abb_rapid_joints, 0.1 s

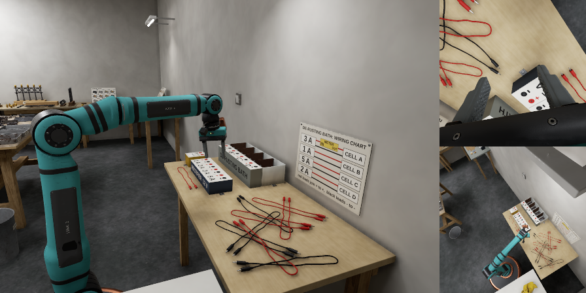R joints -5 -3 94 -2 83 -44, 646 49 255, 12 -2 -99, -75 65 -10, 65. Camera 76 -890 619, 51 81 -28, 85 -53 1
MoveAbsJ [-5.4,-3.4,93.6,-1.5,83.1,-43.9], vmax, fine, tool0;
g_MoveTo 65.0;

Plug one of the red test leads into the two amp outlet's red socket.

MoveAbsJ [0.6,-1.3,94.3,-2.6,77.7,-68.4], vmax, fine, tool0;
g_MoveTo 57.0;
